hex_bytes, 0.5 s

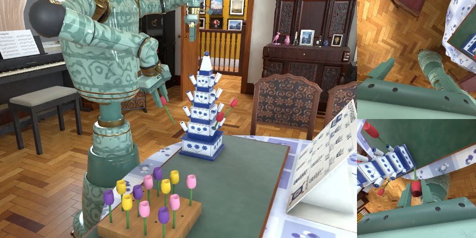R -55 307 1017, 24 92 29, -61 38 -70, 24. L 76 146 1628, 0 100 0, -14 0 -99, 110. Base. Camera 568, 0 34 94, 100 -1 0

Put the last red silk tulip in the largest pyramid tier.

6C15E69588A782B717D25800800800800800800000800800800
